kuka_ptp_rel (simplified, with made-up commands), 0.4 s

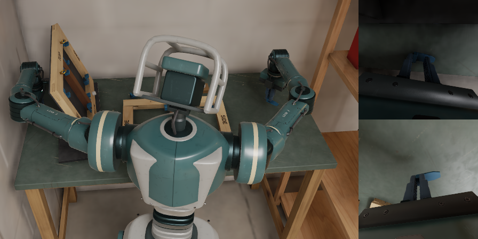R joints 92 37 -99 49 -84 85 47, 607 -363 72, 0 0 -100, -58 -81 0, 8. L joints 89 69 -103 56 -82 78 -100, 459 602 25, 0 0 -100, -100 -7 0, 26. Torso joints 382. Base. Camera -766 -34 1149, 74 3 -67, 8 -100 4

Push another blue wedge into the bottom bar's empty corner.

R: PTP_REL {A1 0.02, A2 0.06, A3 0.00, A4 0.11, A5 -0.01, A6 -0.01, A7 0.05}
R: GRIP(0.0)
L: PTP_REL {A1 -1.45, A2 -2.02, A3 0.05, A4 -2.30, A5 0.76, A6 -1.01, A7 -0.37}
L: GRIP(0.0)
